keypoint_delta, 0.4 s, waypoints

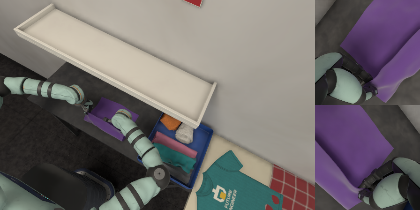R -86 912 286, -22 87 -43, 40 49 77, 0, tips 12 38 102, 18 46 105, 4 46 104. L -295 912 387, -22 87 -43, -40 -48 -78, 0, tips 12 -36 103, 17 -46 105, 4 -45 104. Base. Camera 1776, 10 89 45, 99 -12 0

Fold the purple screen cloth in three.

R518520533492489486491492484t502509496i499493497m500497499 L517521532492488485491491483t502488495i500510496m500502500
